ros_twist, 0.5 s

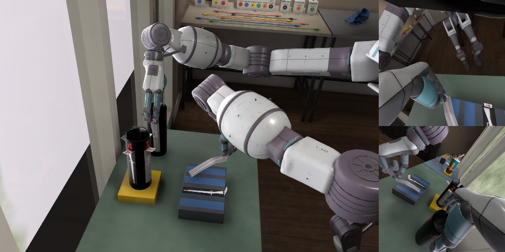R 859 -395 193, -1 0 -100, 39 92 -1, 97, tips 22 0 153, 30 117 155, 6 118 155. L 665 -190 132, 16 -2 -99, 95 28 15, 0, tips 21 -51 153, 25 -67 154, 9 -56 78. Camera 1044 612 846, -24 -78 -58, -96 27 4

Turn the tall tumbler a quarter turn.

right_twist: {linear: {x: -0.001, y: -0.001, z: 0.000}, angular: {x: 0.00, y: 0.00, z: 0.00}}
right_gripper: {position: 0.083}
right_thumb: {thumb_x: 0.000, thumb_y: 0.012, thumb_z: 0.000}
right_index: {index_x: 0.000, index_y: -0.011, index_z: 0.000}
right_middle: {middle_x: 0.000, middle_y: -0.015, middle_z: 0.000}
left_twist: {linear: {x: -0.012, y: -0.057, z: 0.031}, angular: {x: -0.07, y: 0.16, z: 1.33}}
left_gripper: {position: 0.001}
left_thumb: {thumb_x: 0.000, thumb_y: -0.015, thumb_z: -0.007}
left_index: {index_x: 0.002, index_y: 0.013, index_z: -0.006}
left_middle: {middle_x: 0.000, middle_y: 0.000, middle_z: 0.000}
